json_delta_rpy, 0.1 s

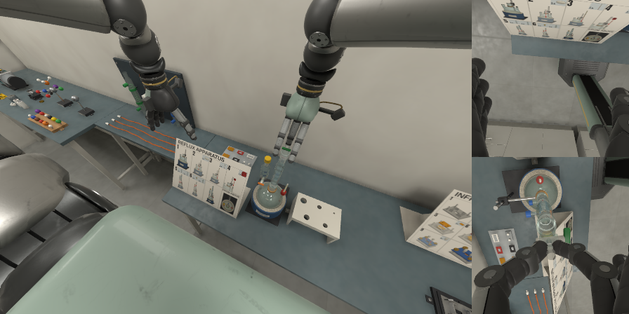R 516 36 488, -9 1 -100, -100 2 9, 2, tips 0 -11 144, 23 87 141, 0 9 146, -23 78 145. L 399 394 488, 0 0 -100, 0 -100 0, 126, tips 0 76 145, 23 -74 147, 0 -74 147, -23 -74 147. Base. Camera 124 36 829, 57 27 -77, 43 -90 0

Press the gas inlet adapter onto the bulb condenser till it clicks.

{"right": {"position": {"x": -0.3, "y": -0.3, "z": -2.1}, "grip": 0.00}}
